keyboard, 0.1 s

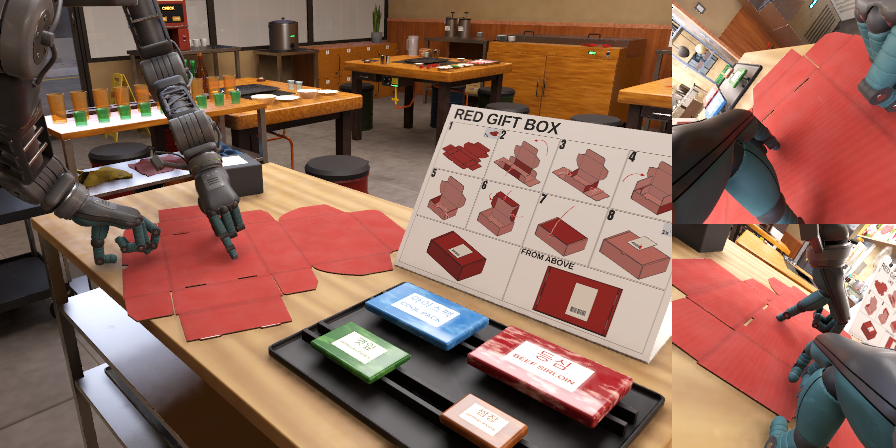R -376 440 938, 12 99 4, 93 -13 35, 28, tips 17 17 107, 16 77 108, 6 44 74, -10 41 66. L -213 430 991, 18 98 6, -41 1 91, 73, tips 14 15 122, 14 -102 125, 6 -44 74, -10 -40 66. Base. Camera 1262, 0 37 93, 100 1 0

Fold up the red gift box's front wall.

R> d5 f1 w2 i1 l1 L> x1
